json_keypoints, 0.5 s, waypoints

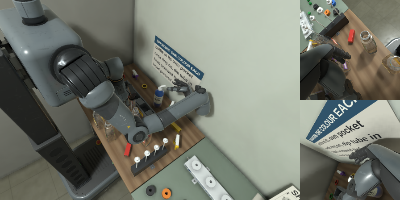R 542 -222 252, -35 92 -16, 91 29 -31, 96, tips 17 -13 122, 29 106 123, 6 107 125, -18 107 121. L 243 -89 204, 5 42 -91, 9 90 42, 96, tips 17 13 122, 29 -106 123, 6 -107 125, -18 -107 121. Base. Camera -44 -591 907, 48 43 -77, 74 -66 9
{"right": {"points": [583.8, -332.2, 271.4, 489.4, -238.1, 269.8, 594.4, -204.9, 233.5], "thumb": [16.8, -12.7, 121.9], "index": [29.1, 106.0, 123.5], "middle": [5.6, 107.0, 124.6], "ring": [-18.0, 106.8, 121.1]}, "left": {"points": [237.6, -139.3, 313.2, 248.6, -36.7, 228.8, 237.7, -141.4, 179.9], "thumb": [16.9, 12.7, 122.0], "index": [29.1, -106.0, 123.5], "middle": [5.6, -106.9, 124.6], "ring": [-18.0, -107.0, 121.0]}, "base": [0.0, 0.0, 0.000]}

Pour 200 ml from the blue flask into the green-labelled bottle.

{"right": {"points": [592.8, -285.8, 265.4, 491.3, -199.3, 266.7, 597.5, -152.6, 265.9], "index": [29.1, 105.9, 123.5]}, "left": {"points": [237.1, -139.1, 313.3, 248.0, -36.6, 228.9, 237.1, -141.2, 180.0], "thumb": [16.8, 12.6, 122.0], "index": [29.1, -105.9, 123.5]}, "base": [0.3, 0.0, 0.000]}
